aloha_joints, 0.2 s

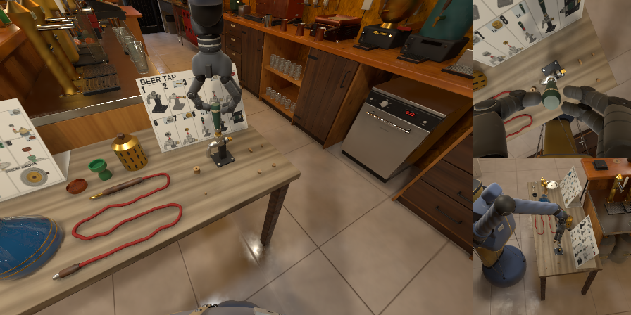R joints 148 1 -135 107 -34 45 -72, 663 88 231, 0 -1 -100, -5 -100 1, 33, tips 0 -29 159, 15 27 161, -15 27 160. Torso joints 482. Head 2 45. Camera 137 1 540, 71 3 -71, 4 -100 0
[2.586, 0.025, -2.354, 1.876, -0.596, 0.778, -1.261, 0.22, 0.000, -0.029, 0.159, 0.015, 0.027, 0.161, -0.015, 0.027, 0.160, 0.482, 0.038, 0.781]

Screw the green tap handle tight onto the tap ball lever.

[2.627, -0.013, -2.419, 1.884, -0.484, 0.788, -1.687, 0.22, 0.000, -0.029, 0.159, 0.015, 0.028, 0.160, -0.015, 0.027, 0.160, 0.482, 0.039, 0.781]
